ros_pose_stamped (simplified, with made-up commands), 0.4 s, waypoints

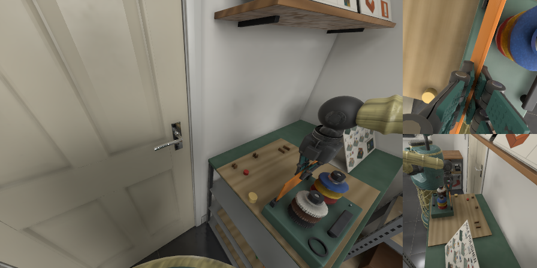R 594 -87 183, 4 -2 -100, -45 -89 0, 3. Camera 125 47 561, 70 45 -56, 54 -84 0
pose: {position: {x: 0.5938, y: -0.0873, z: 0.1825}, orientation: {x: 0.973, y: -0.231, z: 0.022, w: 0.003}}
gripper: {position: 0.0034}

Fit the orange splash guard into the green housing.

pose: {position: {x: 0.5958, y: -0.0827, z: 0.1807}, orientation: {x: 0.972, y: -0.232, z: 0.020, w: 0.002}}
gripper: {position: 0.0004}
